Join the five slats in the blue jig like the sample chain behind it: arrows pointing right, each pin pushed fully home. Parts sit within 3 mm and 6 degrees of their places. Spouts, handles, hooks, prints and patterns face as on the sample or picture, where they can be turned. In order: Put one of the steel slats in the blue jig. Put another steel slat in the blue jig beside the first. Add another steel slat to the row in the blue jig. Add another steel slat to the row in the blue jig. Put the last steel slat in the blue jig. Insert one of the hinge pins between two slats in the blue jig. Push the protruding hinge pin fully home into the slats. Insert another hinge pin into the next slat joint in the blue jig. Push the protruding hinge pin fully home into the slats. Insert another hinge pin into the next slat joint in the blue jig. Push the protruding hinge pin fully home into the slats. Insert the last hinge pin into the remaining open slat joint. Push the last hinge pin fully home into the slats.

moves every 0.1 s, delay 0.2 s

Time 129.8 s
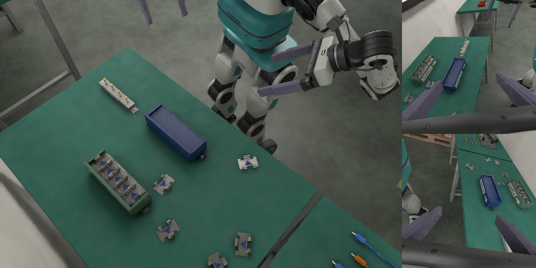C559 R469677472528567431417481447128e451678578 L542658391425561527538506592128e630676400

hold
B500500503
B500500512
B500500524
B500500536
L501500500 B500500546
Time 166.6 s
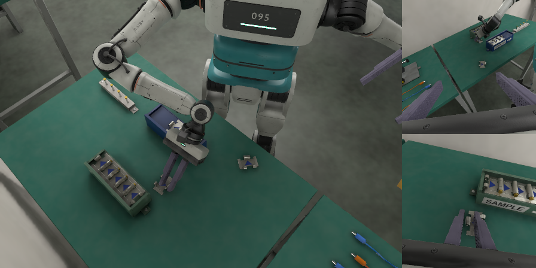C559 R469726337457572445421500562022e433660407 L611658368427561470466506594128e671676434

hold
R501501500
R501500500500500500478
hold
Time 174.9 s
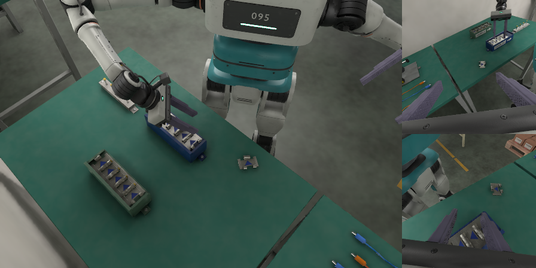C559 R492708386567574503504501400056e409638445 L611658368427561470467506594128e671676434

R524503487500521501500
R521503490500518501500
R521504490500518501500
R521505489501519500500
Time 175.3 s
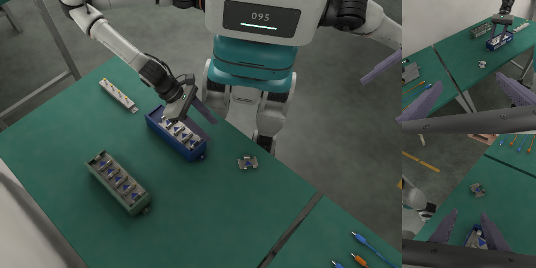C559 R505710379561576478465500406056e411634439 L611658368427561470466506594128e671676434

R521505488501520500500
R521505488500520501500
R525507485500524501500
R531510482501529501500e547532442
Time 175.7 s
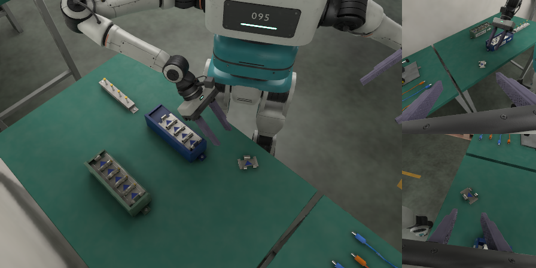C559 R516712374550578462439501421056e416636426 L611658368427561470466506594128e671676434

R532512482501532501500e561532440
R529514484501533500500e567532450
R521514489501529500500
R514512493501522500500
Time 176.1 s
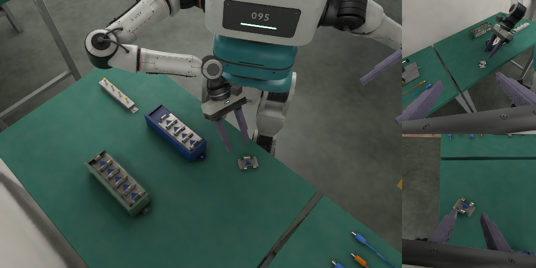C559 R528716367530579446413500452056e435649403 L611658368427561470466506594128e671676434

R507508496500513500500
R502503499500505501500
hold
R499500499500500500500
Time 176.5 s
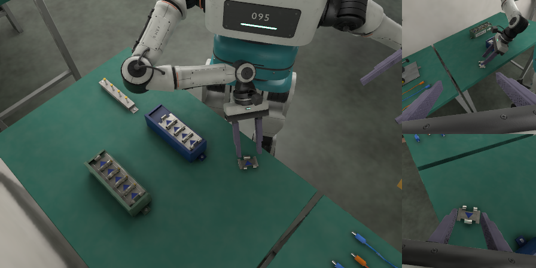C559 R536721363511580441402501482056e454659393 L611658368427561470466506594128e671676434

R499501499500500500475
R499505500
R499512502500499500500
R499515501
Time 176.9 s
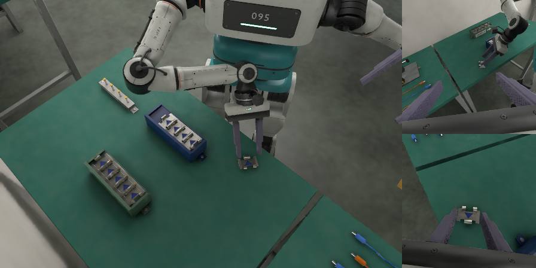C559 R536721363509580441401500484056e455659392 L611658368427561470467506594128e671676434

R500514500
R500511500
R500508501
R500505501
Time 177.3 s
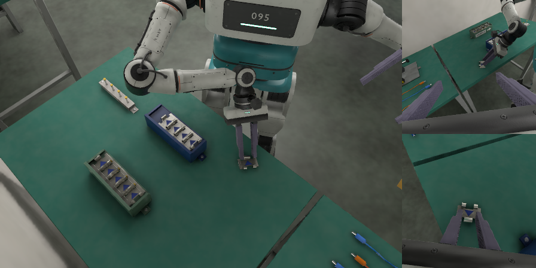C559 R535727363510580441401500484031e455662393 L611658368427561470466506594128e671676434

R500502500
hold
R500500500500500500469
hold
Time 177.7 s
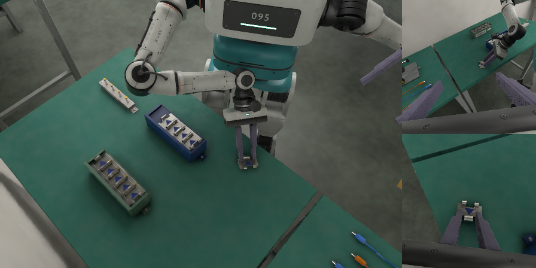C559 R535729363510580441401500483031e455664394 L611658368427561470466506594128e671676434

R500500500
hold
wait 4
R500492500
R500485498
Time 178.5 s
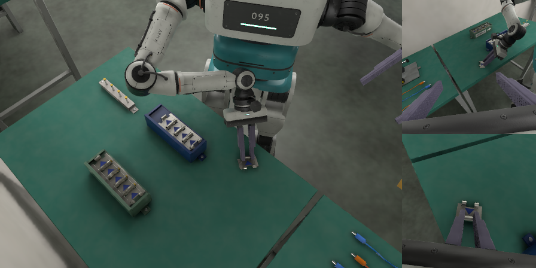C559 R535729363510580441401500483019e455664394 L611658368427561470467506594128e671676434

R500482487500498500500e495484497
R499482476500495500500e490480499
R489478469500493500500e478476505
R476475469500492499500e466472513
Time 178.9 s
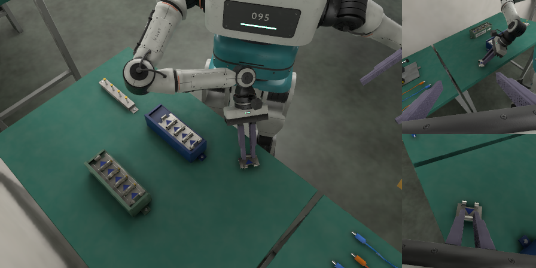C559 R535724361510580441402500482019e454660393 L611658369427561470467506594128e671676434

R463475480500492499500
R454479494499492500500
R451484507499492500500
R451487514500492500500
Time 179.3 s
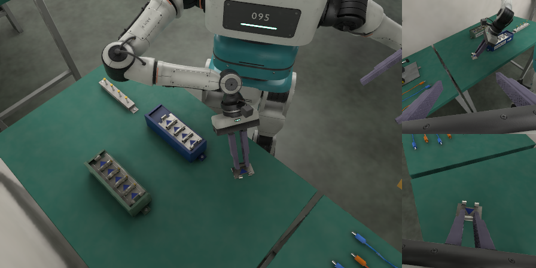C559 R526714350518580443404501471019e440649399 L611658368427561470467506594128e671676434

R451490519500492500500e456485556
R452494524500492501500e462486560
R453496527500492501500
R454497530501492501500
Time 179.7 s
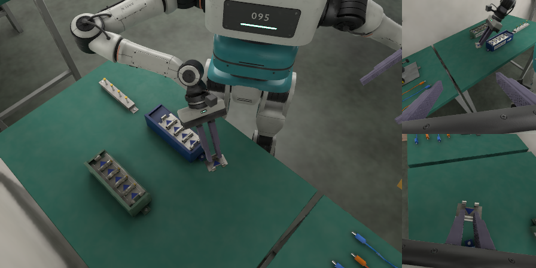C559 R504708355525580445409501459019e419643420 L611658368427561470467506594128e671676434

R456498532501492500500
R458499534500492500500
R460500536500492501500
R463502539500491501500
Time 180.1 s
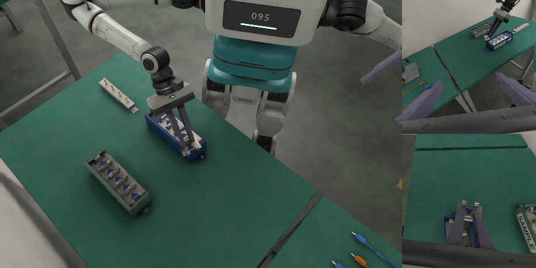C559 R484707368531580449414500449019e407641451 L611658368427561470467506594128e671676434

R466504542500491501500
R468506543501491501500
R474507542501491501500e521505553
R481508539501492500500e521505545
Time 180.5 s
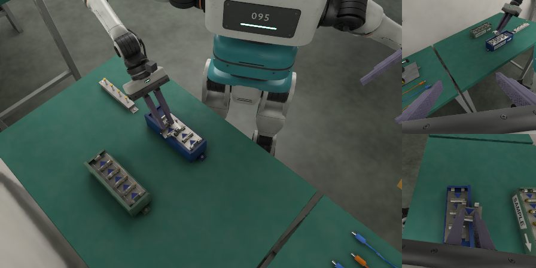C559 R470707382537579451420500440019e410642483 L611658368427561470467506594128e671676434

R488507532500493500500e519505532
R493506524501494500500e512500520
R497503512e506501510
Re501501502
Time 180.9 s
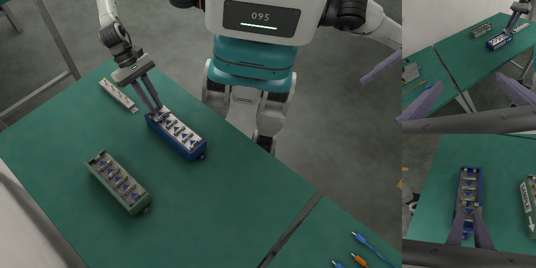C559 R460710400542579456428500431019e419644503 L611658368427561470467506594128e671676434

R500500500
hold
R500500500
R499505500
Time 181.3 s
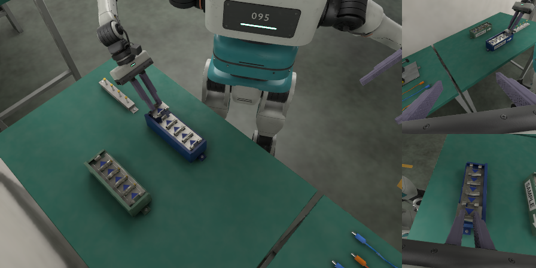C559 R459711404544580459431500428019e420644506 L611658368427561470466506594128e671676434

R498510499
R498510498
R499507497
R501505497500500501500
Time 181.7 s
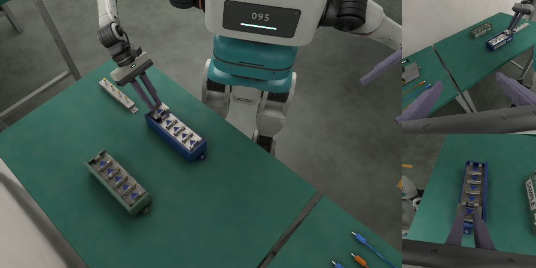C559 R459713404544580459431501428019e420644505 L611658368427561470467506594128e671676434

R502505497
R502505498
R501504499
R500503500
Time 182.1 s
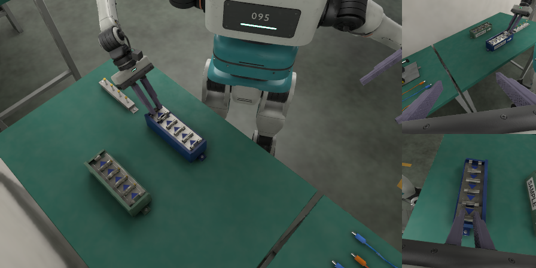C559 R459716403543580459431500428019e418644503 L611658368427561470466506594128e671676434

R500502500
R500502500
hold
hold
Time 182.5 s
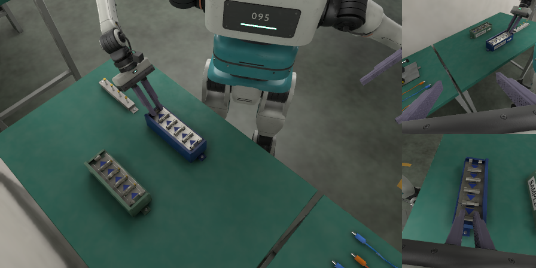C559 R459717402543580458431500428019e418643502 L611658369427561470466506594128e671676434

R500502500500500500510
R500502500500500500507
hold
R500501501
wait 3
